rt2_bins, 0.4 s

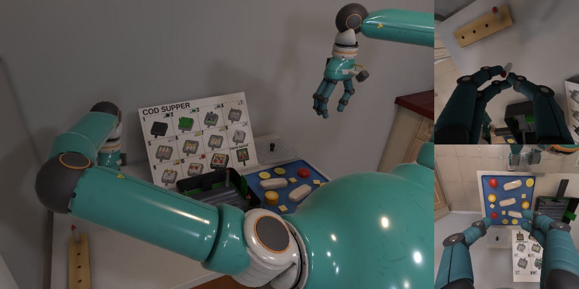R 321 -188 359, 0 0 -100, 0 100 0, 50, tips 0 -34 146, 12 33 147, -12 33 147. L 485 409 155, -8 10 -99, 87 -48 -12, 0, tips 0 8 143, 12 -14 147, -12 3 142. Base. Camera -214 461 712, 75 -40 -52, -47 -88 0

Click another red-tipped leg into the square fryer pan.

0 128 128 128 128 128 128 154 128 128 128 128 128 128 128 128 128 144 53 128 128 129 103 255 128 128 128 128 128 128 128 128 128 128 128 128
